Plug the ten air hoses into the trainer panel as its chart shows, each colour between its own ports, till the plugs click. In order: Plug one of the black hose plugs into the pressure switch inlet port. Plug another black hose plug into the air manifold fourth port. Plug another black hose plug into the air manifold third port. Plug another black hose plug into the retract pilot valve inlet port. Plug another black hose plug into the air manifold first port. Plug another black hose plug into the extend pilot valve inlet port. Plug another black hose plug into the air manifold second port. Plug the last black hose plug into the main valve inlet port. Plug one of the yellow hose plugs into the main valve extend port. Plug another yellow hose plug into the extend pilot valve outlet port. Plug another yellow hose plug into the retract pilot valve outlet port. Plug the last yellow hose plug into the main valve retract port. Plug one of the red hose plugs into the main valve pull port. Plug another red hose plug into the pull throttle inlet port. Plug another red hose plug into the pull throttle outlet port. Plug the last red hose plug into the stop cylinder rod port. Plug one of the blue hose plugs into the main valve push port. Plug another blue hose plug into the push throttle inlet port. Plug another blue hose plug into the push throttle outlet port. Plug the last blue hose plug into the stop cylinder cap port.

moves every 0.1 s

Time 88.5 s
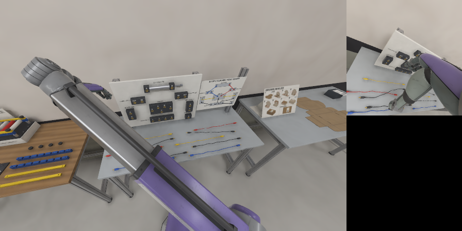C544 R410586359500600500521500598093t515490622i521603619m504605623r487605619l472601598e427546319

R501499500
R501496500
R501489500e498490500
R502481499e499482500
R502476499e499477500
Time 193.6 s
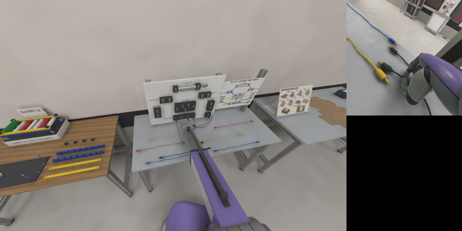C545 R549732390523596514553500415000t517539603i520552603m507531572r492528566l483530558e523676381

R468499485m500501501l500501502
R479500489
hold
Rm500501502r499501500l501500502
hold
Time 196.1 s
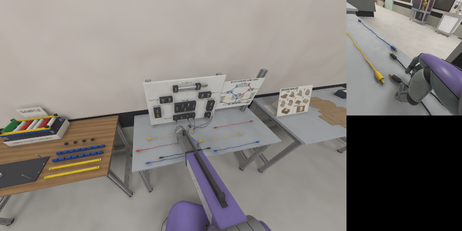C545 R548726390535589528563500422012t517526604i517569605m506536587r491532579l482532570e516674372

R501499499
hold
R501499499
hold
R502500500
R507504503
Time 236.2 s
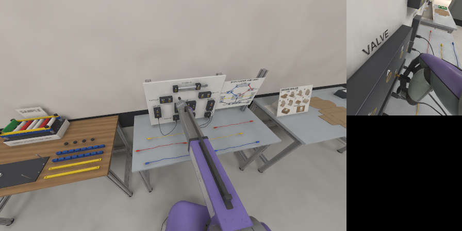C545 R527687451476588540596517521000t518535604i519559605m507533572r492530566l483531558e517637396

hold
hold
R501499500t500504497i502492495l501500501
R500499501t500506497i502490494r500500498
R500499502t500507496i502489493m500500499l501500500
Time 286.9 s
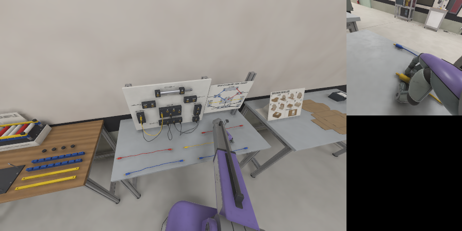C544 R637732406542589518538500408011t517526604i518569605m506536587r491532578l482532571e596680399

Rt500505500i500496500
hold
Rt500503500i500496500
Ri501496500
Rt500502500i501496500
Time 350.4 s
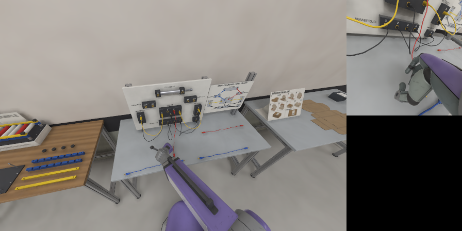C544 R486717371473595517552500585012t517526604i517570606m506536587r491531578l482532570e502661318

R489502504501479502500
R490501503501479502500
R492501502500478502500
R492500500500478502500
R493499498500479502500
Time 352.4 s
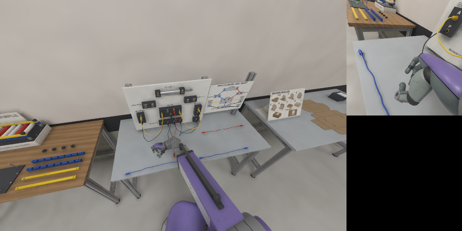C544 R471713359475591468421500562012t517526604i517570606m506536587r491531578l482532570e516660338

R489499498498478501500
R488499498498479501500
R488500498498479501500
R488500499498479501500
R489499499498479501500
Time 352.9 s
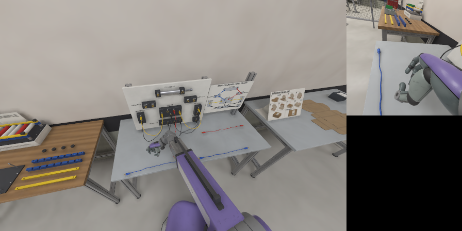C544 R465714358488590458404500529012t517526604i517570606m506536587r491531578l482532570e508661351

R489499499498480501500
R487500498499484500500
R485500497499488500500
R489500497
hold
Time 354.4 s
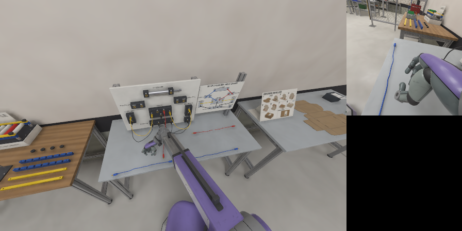C543 R454708358498589455400500504012t517526604i517570606m506536587r491531578l482532570e490657360

B517443501
B515446500
B513455500
B510466501
B506480501
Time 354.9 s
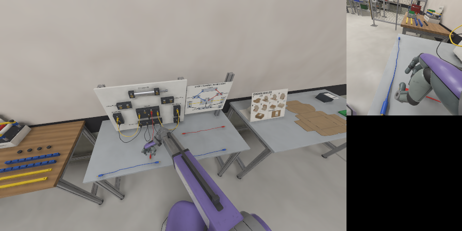C544 R453711358498589455400500505012t517526604i517570606m506536587r491531578l482532570e491660360

hold
hold
hold
hold
hold
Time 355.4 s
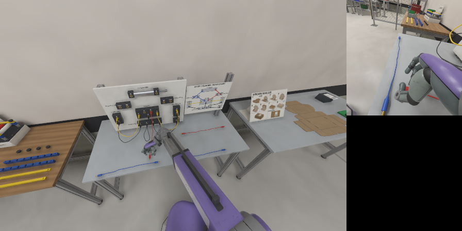C544 R453711357498589455400500505012t517526604i517570606m506536587r491531578l482532570e492660360

hold
hold
R500499506
R499502513500501500500
R497512520500502500500
R497522523
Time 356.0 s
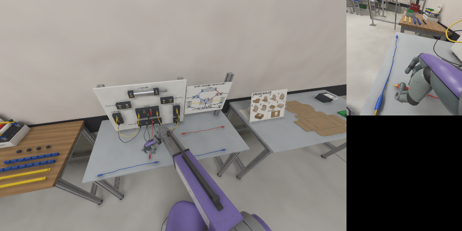C544 R452714363497589455400501507012t517526604i517570606m506536587r491531578l482532570e492662364

R498527519500502501500
R499524511
R500514504
hold
hold
hold
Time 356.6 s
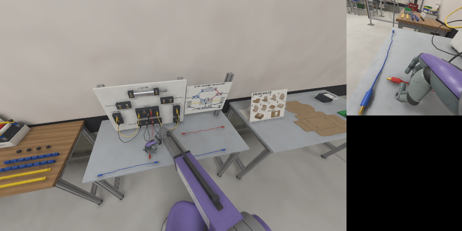C544 R452722367496589455400500508012t517526604i517570606m506536587r491531578l482532570e491670370

hold
R500503491
R500508484
R500512484
R500513490
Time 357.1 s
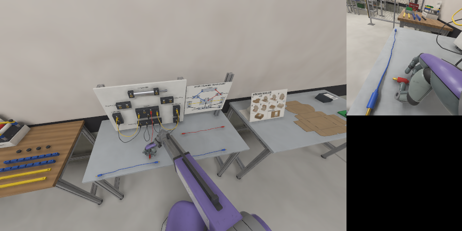C544 R451726363496589455400500508012t517526604i517570606m506536587r491531578l482532570e491673366

R500511496
R501508499
R501505500
R501503499
hold
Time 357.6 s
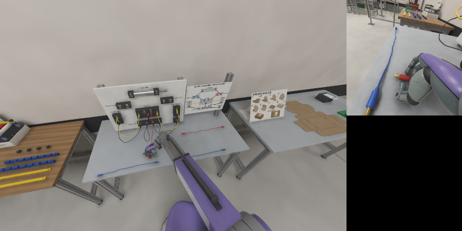C544 R451729362496589455400499508012t517526604i518569605m506536587r491531578l482532570e491676365

hold
hold
Rt500502500i500499500
R501501499500500499500t500505500i500496500
hold
Ri500496500
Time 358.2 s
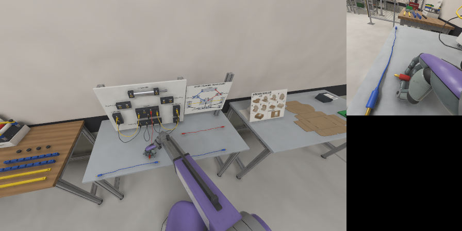C544 R451729362496589455400500508006t517530604i518566604m506536587r491531578l482532570e491676365

Ri500496500
Rt500501500i500496500
Rt500502500i500496500
Rt500503501i501496500
Rt500503501i501496500
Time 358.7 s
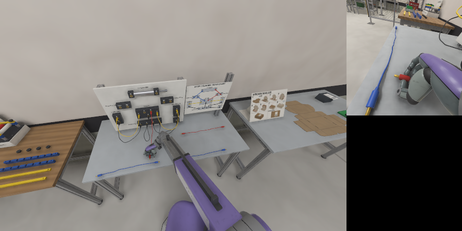C544 R451729362496589455400500508000t518533604i519560604m506536586r491531578l482532570e491676365

Rt500503500i500500501
Rt500501499i500498498r500500499
Rt500505497i501494496m500499497r500499496l501500498
Rt501508496i502490495m500498496l502499496
Rt500507497i501492496m500498496r500499496
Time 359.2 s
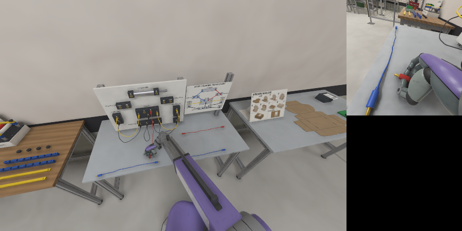C544 R451729362497589455400500508000t519535603i520558603m506535583r491531576l482531567e491676365

Rt500506497i501494497m500498496r500499496l502500496
Rt500507497i501493497m500498496r500499496l502500496
Rt500507496i502492496m500499496r500499496l501499496
Rt500507496m500499496r500499496l501499496
Ri501491495m500499496r500499496l500499496
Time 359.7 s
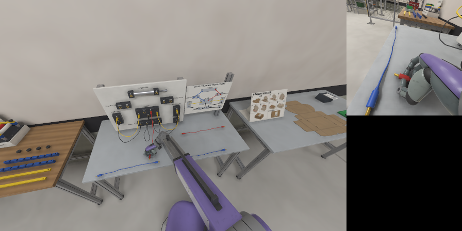C544 R451729362497589455400500508000t519535604i520559604m507533577r491529571l484530561e491676365

Rm500499496r500499496
Rm500499496r500499496l500500498
Rm500500496r500500496
hold
R501497499m500500497r500500497l500501499
R501493499
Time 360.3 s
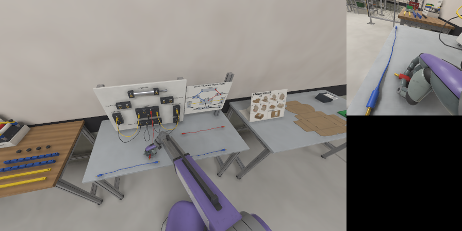C544 R451729362497589455400500508000t519535604i519559604m507532571r492528566l483531557e491676365

R501486499t499505496i501493496m500500498r500500497
R501479500t499502498i501496498
R500474500m500501501r500501498l501500501
R500473500r500501499l501500502
R501479499m500500502
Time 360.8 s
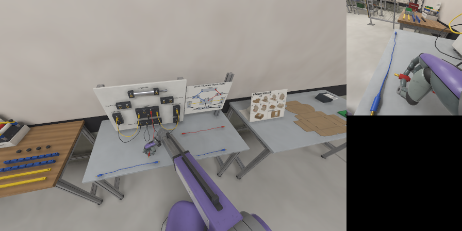C544 R451718362497589455400500508000t518535604i519559604m507533571r492529565l483531557e491668364

R501489499l501500503
hold
hold
R501492501i501495497
R502486502500501500500l500500501
R505481506500505500500m500500499
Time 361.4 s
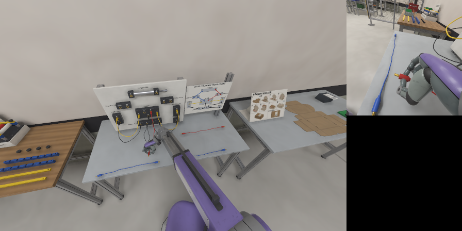C544 R451715363496589455400500509000t518535604i519559604m507532572r492529566l483531558e491663364

R507482509500511499500l501500500
R509482511500516498500
R509481512500519498500
R509480513500520498500
R510481514500520498500t500503498i501494497m500500499r500500498
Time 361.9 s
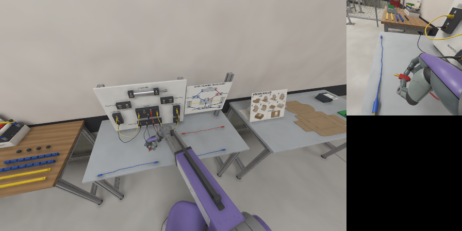C544 R455706368488589457406503534000t518535604i519559604m507532571r492529565l483531557e498655361

R510482514500520498500t500504497i501493496
R510482514500520498500t500505496i501492495
R510482514499521497500t500504497i501493496
R510482514499521497500t500505496
R510482514499520498500t500507496i502492496
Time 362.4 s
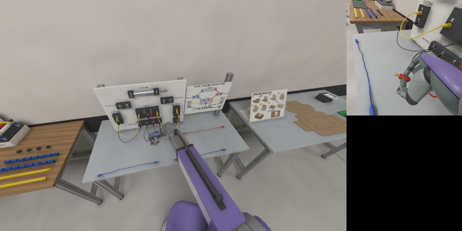C544 R459697376477589461423508564000t519535604i519559604m507532570r492529565l483531557e503646357

R510482514499520498500i502491495
R510482514499520498500t500509495i502490494
R510481514499520498500t500508495i501491495
R510482513499520498500t501509494i501490494
R510482514499521499500
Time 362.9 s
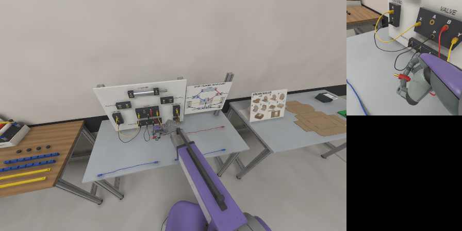C544 R463689383468589468449512585000t518535604i520558603m507532570r492529565l483531557e505638353

R509482514499521499500
R510482514498520499500t500509494
R510482513498520498500
R510483513498520499500
R509482514498520499500
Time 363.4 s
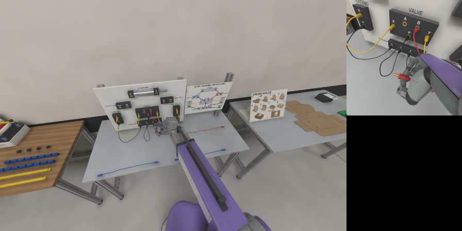C544 R468681391460589478482516597000t519535604i521558603m507532570r492529565l483531557e505630352

R509482514498521499500
R509482514498521499500
R509482514498520499500
R509483514498520500500
R509483514498520500500
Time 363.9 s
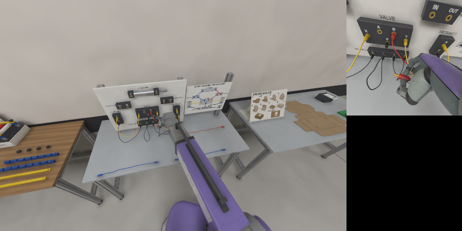C544 R472672398455589489516520597000t519536604i521558603m507532570r492529565l483531557e503623353

R509483514498520500500
R509482514497520500500
R509482514497521500500
R509483514498521500500
R509483514498520501500
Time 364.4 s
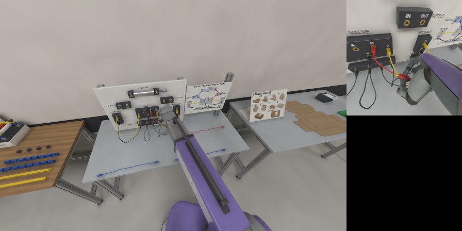C544 R476664406453588501548524584000t519536604i521558603m507532570r492529565l483531557e499615357

R509483514498520501500
R509483515498520501500t502509494i500491495
R508483515498521501500
R507484515498520501500
R507484515498520502500
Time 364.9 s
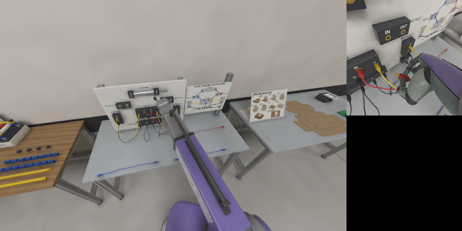C544 R480656414454588514573528562000t520536604i521558604m507532570r492529565l483531557e495608364

R507484516499520502500
R507485517499520502500
R506486518499520502500
R505489519498520502500
R502493518499518502500
